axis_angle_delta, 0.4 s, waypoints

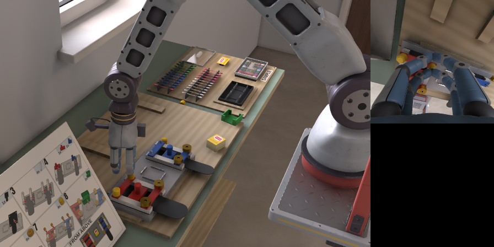R 745 135 83, 0 0 -100, 39 -92 0, 0, tips 19 -5 147, 18 7 147, -18 5 145, -18 -8 146. Camera 245 1003 899, 30 -77 -56, -91 -40 6

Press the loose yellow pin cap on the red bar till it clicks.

position: -0.1 0.0 -1.8; rotation: 1.00 -0.10 0.01 0.4; thumb: 0.0 0.5 -0.2; index: 0.0 -0.6 -0.3; middle: 0.0 -0.5 -0.1; ring: 0.0 0.6 -0.1
